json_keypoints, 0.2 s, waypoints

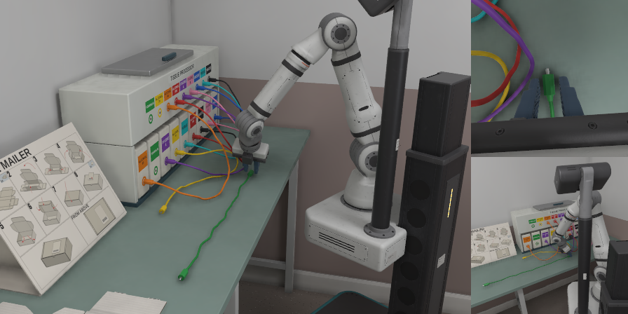R 395 187 28, 32 -40 -86, -88 -47 -11, 24. Base. Camera -762 1444 713, 65 -67 -35, -71 -70 0
{"arm": {"points": [356.4, 234.5, 131.3, 414.1, 197.3, 30.4, 375.3, 176.6, 25.5]}, "base": [0.0, 0.0, 0.000]}

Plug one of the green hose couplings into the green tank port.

{"arm": {"points": [356.8, 235.1, 120.3, 415.0, 197.8, 19.7, 376.2, 177.1, 14.6]}}
